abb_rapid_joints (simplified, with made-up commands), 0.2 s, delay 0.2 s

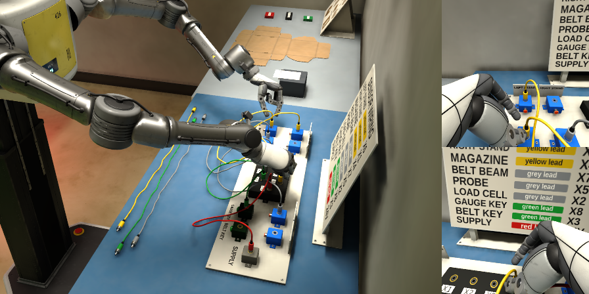R joints 73 29 -82 52 -116 26 -105, 823 -3 91, 12 51 -85, 98 -18 3, 12, tips 15 30 134, 16 71 135, 7 47 78, -11 43 71. L joints 44 63 -67 93 31 -29 100, 741 319 89, 19 -49 -85, -94 -34 -1, 8, tips 16 -32 134, 18 -65 136, 7 -48 69, -11 -46 62. Torso joints 820. Base. Camera 907 -1108 926, -20 80 -57, 97 24 1
T_ROB_R: MoveAbsJ [73.1,28.7,-82.4,51.9,-116.2,26.3,-104.7], v10, fine, tool0;
T_ROB_R: g_MoveTo 12.4;
T_ROB_R: Set_thumb [15.3,30.4,133.9];
T_ROB_R: Set_index [16.4,70.7,135.3];
T_ROB_R: Set_middle [6.6,47.3,77.8];
T_ROB_R: Set_ring [-10.7,43.3,71.2];
T_ROB_L: MoveAbsJ [44.2,62.7,-67.4,92.7,30.9,-29.3,100.1], v10, fine, tool0;
T_ROB_L: g_MoveTo 7.9;
T_ROB_L: Set_thumb [15.5,-32.4,134.4];
T_ROB_L: Set_index [17.6,-65.3,135.5];
T_ROB_L: Set_middle [7.4,-47.6,69.0];
T_ROB_L: Set_ring [-10.9,-45.8,62.0];
Set_torso [819.7];
Set_base [0.0,0.0,0.0];

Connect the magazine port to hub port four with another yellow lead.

T_ROB_R: MoveAbsJ [77.1,36.8,-81.5,62.0,-114.0,31.3,-103.6], v300, fine, tool0;
T_ROB_R: g_MoveTo 10.6;
T_ROB_R: Set_thumb [15.4,31.5,134.1];
T_ROB_R: Set_index [16.5,69.8,135.4];
T_ROB_R: Set_middle [6.6,47.3,79.6];
T_ROB_R: Set_ring [-10.7,43.2,71.3];
T_ROB_L: MoveAbsJ [48.8,70.2,-69.3,99.2,37.9,-30.4,98.7], v200, fine, tool0;
T_ROB_L: g_MoveTo 11.5;
T_ROB_L: Set_thumb [15.2,-31.3,133.9];
T_ROB_L: Set_index [16.8,-69.9,135.4];
T_ROB_L: Set_middle [6.4,-47.1,78.1];
T_ROB_L: Set_ring [-10.9,-43.3,70.6];
Set_base [-0.1,0.0,0.0];
